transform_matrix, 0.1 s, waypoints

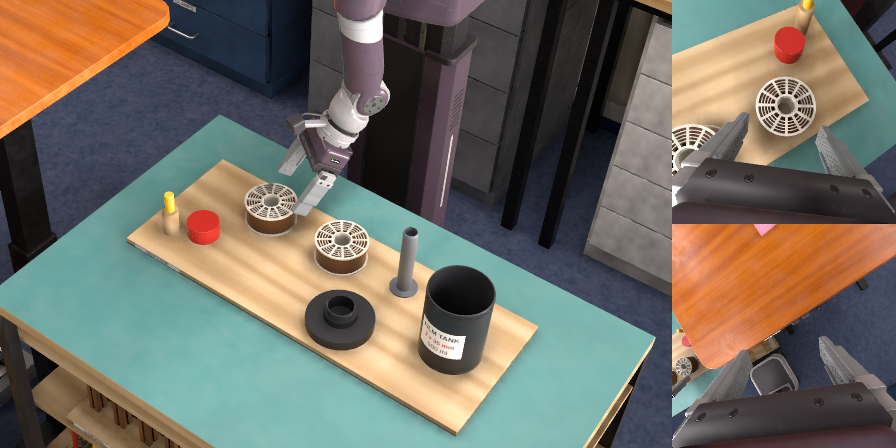R 238 -463 1184, 38 -6 -92, -37 -92 -9, 94. L 381 89 897, 40 -33 -86, -63 -77 0, 94. Base. Camera 1538 908 2212, -60 -38 -70, -57 82 5
right matrix: 0.846 -0.372 0.381 0.238 -0.379 -0.924 -0.060 -0.463 0.375 -0.094 -0.922 1.184; gripper: 0.094
left matrix: 0.664 -0.635 0.396 0.381 -0.544 -0.773 -0.326 0.089 0.513 0.001 -0.858 0.897; gripper: 0.094
base: 0.000 0.000 0.000

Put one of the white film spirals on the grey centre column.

right matrix: 0.846 -0.372 0.382 0.239 -0.378 -0.924 -0.060 -0.463 0.375 -0.093 -0.922 1.184
left matrix: 0.666 -0.627 0.403 0.394 -0.539 -0.779 -0.322 0.079 0.516 -0.003 -0.857 0.876
base: 0.000 0.000 0.001
